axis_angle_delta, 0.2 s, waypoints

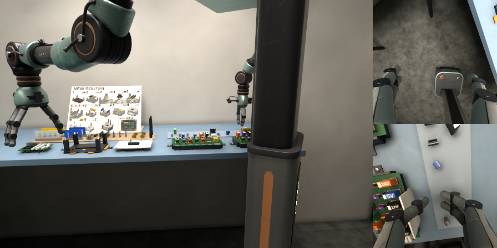R 143 -581 76, 1 0 -100, 44 -90 0, 21, tips 0 -20 146, 12 18 147, -12 18 147. L 545 237 156, 0 0 -100, 0 -100 0, 126, tips 0 75 145, 12 -74 147, -12 -74 147. Base. Camera -186 606 334, 48 -85 -21, -87 -49 -1

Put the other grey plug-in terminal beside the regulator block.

right position: -3.6 -3.5 -0.1; rotation: -0.03 0.02 1.00 14.0; gripper: 2.1; thumb: 0.0 0.0 0.1; index: 0.0 0.0 0.0; middle: 0.0 0.0 0.0
left position: 0.0 0.0 0.0; rotation: -0.75 0.66 0.01 0.1
base: 0.0 0.0 0.0
